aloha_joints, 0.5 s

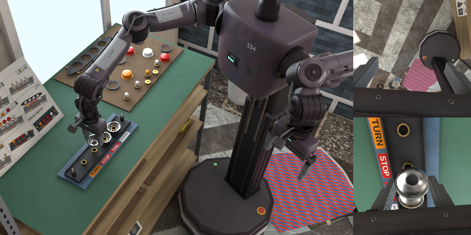R joints 87 22 -110 49 -72 12 96, 620 -230 79, -1 0 -100, 40 -92 0, 54. L joints 14 139 2 120 -77 50 120, 341 384 408, 0 0 -100, 0 -100 0, 110. Torso joints 825. Base. Camera 990 677 1247, -44 -51 -74, -79 61 5
[0.242, 2.430, 0.034, 2.091, -1.349, 0.874, 2.100, 1.00, 1.521, 0.380, -1.917, 0.852, -1.263, 0.204, 1.669, 0.49, 0.825, 0.000, 0.000, 0.000]

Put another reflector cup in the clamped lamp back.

[0.243, 2.429, 0.031, 2.090, -1.349, 0.875, 2.098, 1.00, 1.479, 0.296, -1.933, 0.733, -1.234, 0.224, 1.643, 0.44, 0.825, 0.000, 0.000, 0.000]
